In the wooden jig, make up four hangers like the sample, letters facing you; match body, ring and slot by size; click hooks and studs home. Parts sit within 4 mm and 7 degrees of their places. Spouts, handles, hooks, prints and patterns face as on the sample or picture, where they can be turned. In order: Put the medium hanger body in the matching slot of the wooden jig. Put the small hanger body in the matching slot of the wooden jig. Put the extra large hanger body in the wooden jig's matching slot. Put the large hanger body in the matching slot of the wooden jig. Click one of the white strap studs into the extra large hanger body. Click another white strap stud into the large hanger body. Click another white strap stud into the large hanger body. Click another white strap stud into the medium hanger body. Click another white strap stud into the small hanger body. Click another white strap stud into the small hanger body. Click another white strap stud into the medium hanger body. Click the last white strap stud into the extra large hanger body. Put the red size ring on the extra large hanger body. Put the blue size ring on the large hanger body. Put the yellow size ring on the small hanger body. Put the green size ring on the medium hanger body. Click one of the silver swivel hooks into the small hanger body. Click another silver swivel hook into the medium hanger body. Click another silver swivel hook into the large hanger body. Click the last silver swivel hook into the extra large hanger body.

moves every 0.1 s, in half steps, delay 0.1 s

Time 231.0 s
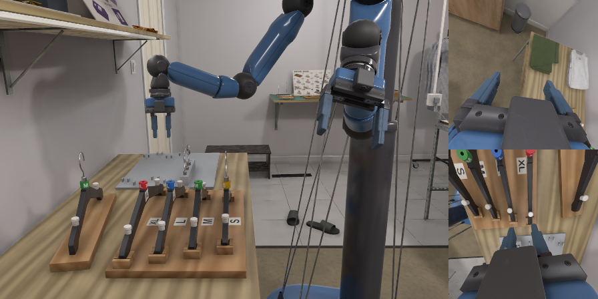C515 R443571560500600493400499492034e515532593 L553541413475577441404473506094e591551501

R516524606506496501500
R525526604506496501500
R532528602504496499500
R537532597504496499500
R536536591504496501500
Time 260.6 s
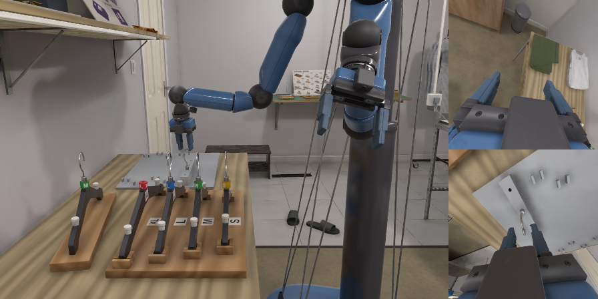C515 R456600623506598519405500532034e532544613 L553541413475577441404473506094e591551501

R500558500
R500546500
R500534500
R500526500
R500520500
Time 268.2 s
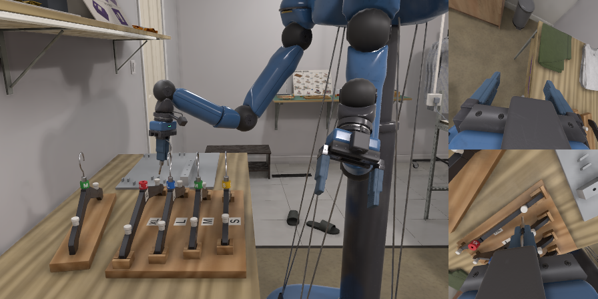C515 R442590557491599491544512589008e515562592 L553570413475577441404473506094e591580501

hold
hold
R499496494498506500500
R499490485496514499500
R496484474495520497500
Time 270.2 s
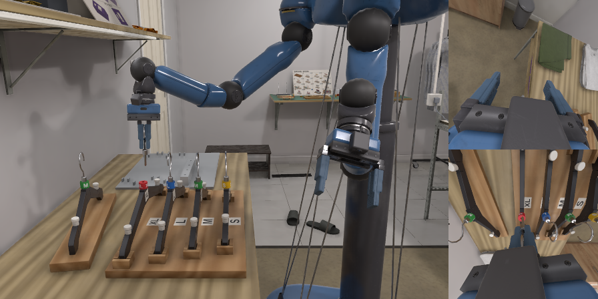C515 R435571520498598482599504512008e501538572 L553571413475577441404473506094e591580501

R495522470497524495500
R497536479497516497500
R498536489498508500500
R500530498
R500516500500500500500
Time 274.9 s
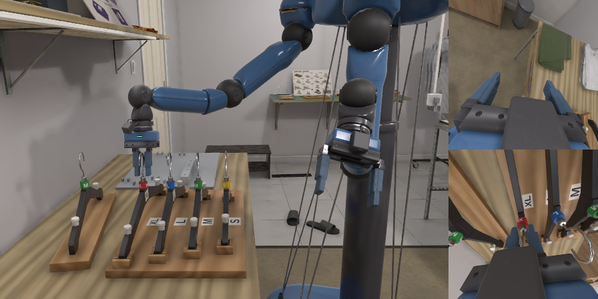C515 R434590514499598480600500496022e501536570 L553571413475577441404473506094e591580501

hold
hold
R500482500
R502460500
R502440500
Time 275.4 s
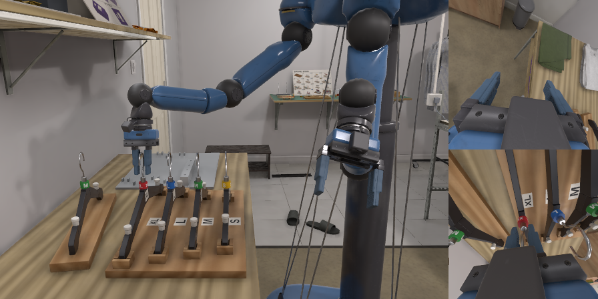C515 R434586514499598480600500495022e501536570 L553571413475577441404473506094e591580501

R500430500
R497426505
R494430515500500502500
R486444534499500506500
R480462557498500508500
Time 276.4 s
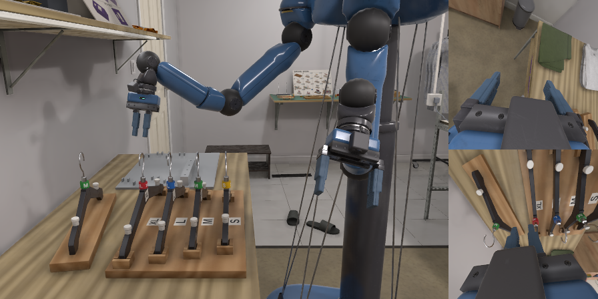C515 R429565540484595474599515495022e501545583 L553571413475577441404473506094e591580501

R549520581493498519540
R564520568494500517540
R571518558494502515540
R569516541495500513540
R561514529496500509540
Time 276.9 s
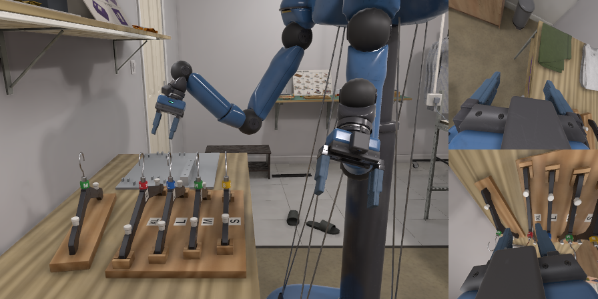C515 R444570560469589468595531493057e520566598 L553571413475577441404473506094e591580501

R545510519497500505532
R530506511497500503500
hold
R504502501
hold
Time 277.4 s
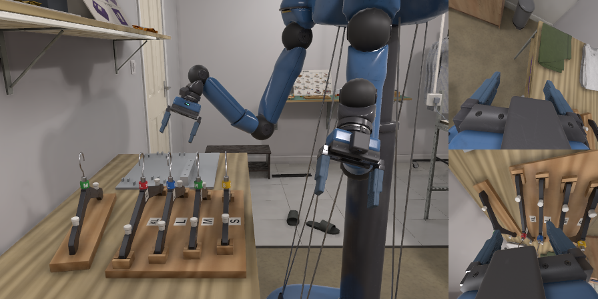C515 R454572564465587465593535493094e532573603 L553571413475577441404473506094e591580501

hold
hold
hold
hold
hold
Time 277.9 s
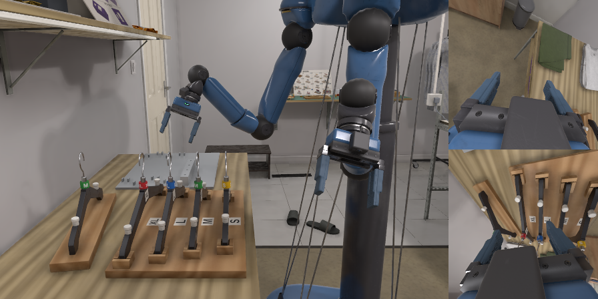C515 R454572564465587465593535493094e532573603 L553571413475577441404473506094e591580501

hold
hold
hold
hold
hold
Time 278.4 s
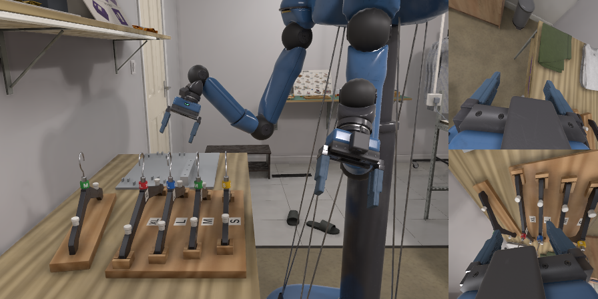C515 R454572564465587465593535493094e532573603 L553571413475577441404473506094e591580501

done
